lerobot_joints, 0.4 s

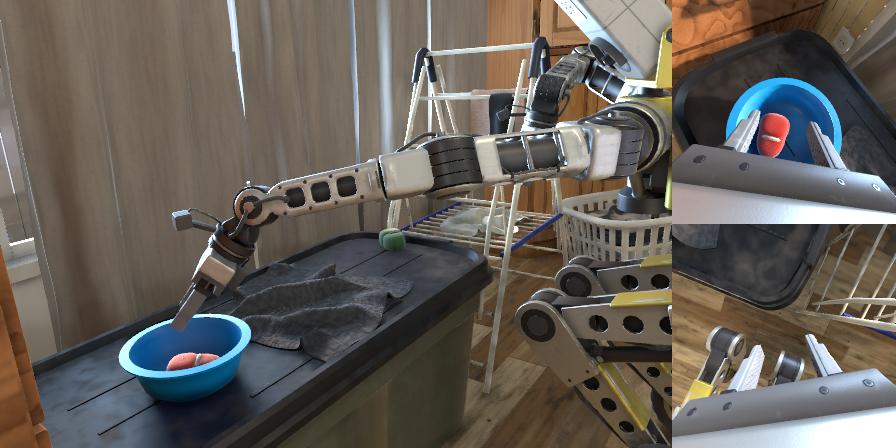R joints 118 37 -98 136 -82 73 -115, 304 -67 636, 21 15 -97, 57 -82 0, 59. L joints 95 63 -117 33 98 -42 20, 521 747 565, 45 46 -77, 72 -69 0, 66. Torso joints 9. Camera -188 1173 917, 64 -72 -28, -76 -64 -7
{"right_j1.pos": 118.0, "right_j2.pos": 36.6, "right_j3.pos": -98.1, "right_j4.pos": 136.5, "right_j5.pos": -81.6, "right_j6.pos": 73.5, "right_j7.pos": -115.5, "right_grip.pos": 54, "left_j1.pos": 95.3, "left_j2.pos": 63.3, "left_j3.pos": -117.3, "left_j4.pos": 32.7, "left_j5.pos": 97.8, "left_j6.pos": -41.5, "left_j7.pos": 19.7, "left_grip.pos": 60, "t1.pos": 9.3}

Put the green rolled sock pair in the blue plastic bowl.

{"right_j1.pos": 118.1, "right_j2.pos": 36.7, "right_j3.pos": -98.0, "right_j4.pos": 136.4, "right_j5.pos": -81.5, "right_j6.pos": 73.5, "right_j7.pos": -115.5, "right_grip.pos": 54, "left_j1.pos": 107.7, "left_j2.pos": 71.5, "left_j3.pos": -121.0, "left_j4.pos": 58.9, "left_j5.pos": 81.9, "left_j6.pos": -46.2, "left_j7.pos": 31.8, "left_grip.pos": 65, "t1.pos": 8.7}
